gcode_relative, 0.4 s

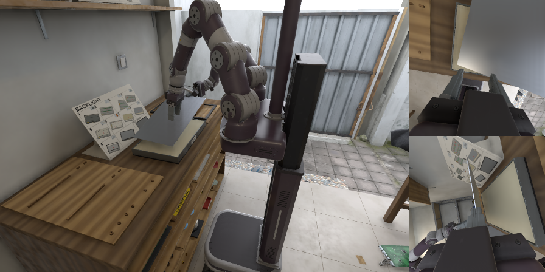R 468 -332 187, 50 83 -25, -4 -27 -96, 0. L 404 4 209, 17 0 -99, 0 -100 0, 60. Base. Camera -40 866 637, 28 -82 -50, -95 -31 -1

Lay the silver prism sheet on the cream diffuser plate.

T1 G91 G1 X6.1 Y2.8 Z-9.8 A-0.2 B0.4 C4.7 S0.0
